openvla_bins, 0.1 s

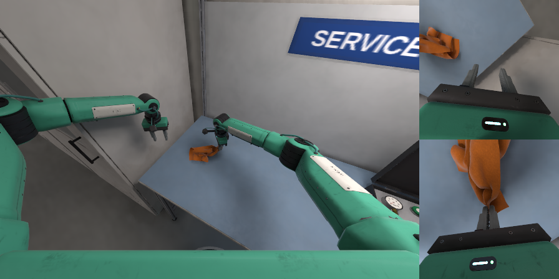R 65 52 876, 1 69 72, -20 -70 68, 3. L -260 -8 743, 0 70 72, -99 8 -7, 48. Base. Head 0 46. Camera 723, 0 -69 -72

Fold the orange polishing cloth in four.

137 130 124 128 132 131 5 128 128 128 128 128 128 112 128 128 128 128 128
